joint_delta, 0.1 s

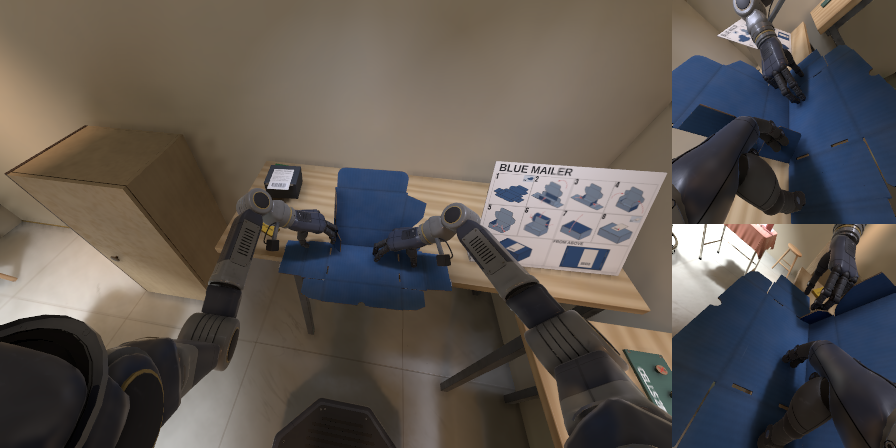R joints 27 53 -66 53 84 -69 -74, 555 -93 15, 1 3 -100, 8 100 3, 96, tips 13 -11 123, 23 101 125, 6 101 125, -10 40 66, -21 39 60. L joints 22 33 -20 69 55 -81 -75, 560 140 53, 15 -14 -98, -31 93 -18, 64, tips 15 -7 125, 24 -86 125, 6 -85 125, -10 -40 66, -22 -39 60. Torso joints 626. Base. Camera 108 13 665, 65 11 -75, 16 -99 0

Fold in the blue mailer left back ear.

R488501493486491504507485t502508503i500497501m500498501r500500498l500501498 L470502475494473547456503t500500500i500499500m501495500r500500500l501500500
